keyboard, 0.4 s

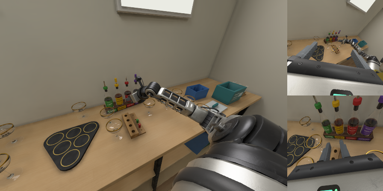R -88 340 508, -63 58 52, 63 0 77, 28. L -379 -42 -21, 24 33 91, 97 -19 -18, 110. Base. Head -42 32. Camera 526, 0 53 85, 100 0 0

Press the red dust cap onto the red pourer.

R> d45 f57 s53 q2
